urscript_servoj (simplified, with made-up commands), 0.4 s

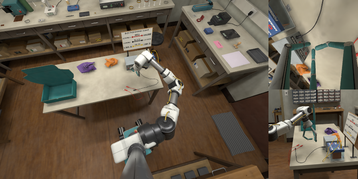R joints 63 49 -45 93 -121 94 91, 650 -274 914, 33 -1 -94, -46 87 -17, 20, tips 0 -18 200, 12 7 167, -15 9 200. Torso joints 318. Base. Camera 85 -31 1820, 37 -15 -92, -38 -93 0
servoj([1.0959, 0.8550, -0.7848, 1.6226, -2.1123, 1.6490, 1.5812])
rq_move(226)
set_thumb([0.000, -0.018, 0.200])
set_index([0.012, 0.007, 0.167])
set_middle([-0.015, 0.009, 0.200])
set_torso([0.318])
set_base([0.000, 0.000, 0.0000])

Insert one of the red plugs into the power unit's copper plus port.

servoj([1.0615, 0.8663, -0.7964, 1.8185, -1.9501, 1.6466, 1.3283])
set_middle([-0.015, 0.010, 0.200])
set_base([0.000, 0.000, -0.0001])
